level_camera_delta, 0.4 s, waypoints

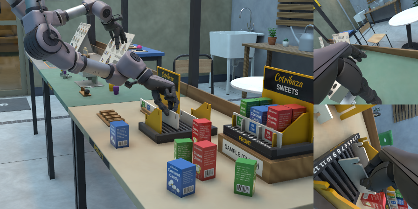R 46 378 1362, 28 82 -49, 87 -1 49, 0, tips 15 39 124, 21 53 126, 5 53 125, -12 43 55, -28 40 51. L -183 208 2041, 19 97 13, -21 17 -96, 96, tips 15 12 123, 26 -105 124, 5 -106 125, -16 -106 122, -40 -102 103. Base. Camera 460, 0 25 97, 100 -1 0

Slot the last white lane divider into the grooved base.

R501515503502503499500t504527488i499483493m500489494r500500500l500500500 L500500500500500500500 B500500500
